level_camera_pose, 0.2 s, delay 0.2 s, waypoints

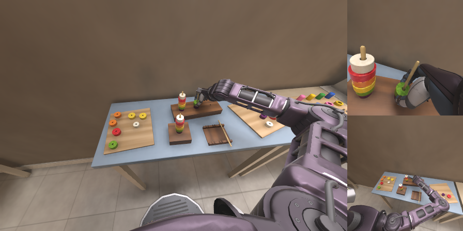R 123 420 454, -35 94 6, 13 -2 99, 28, tips 13 19 104, 20 58 105, 5 59 105, -8 35 50, -18 34 45. Base. Camera 1354, 0 76 65, 100 0 0
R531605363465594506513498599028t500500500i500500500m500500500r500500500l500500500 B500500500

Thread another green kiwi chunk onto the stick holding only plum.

R531606364465594506513499599014t500507499i500497499m500497499
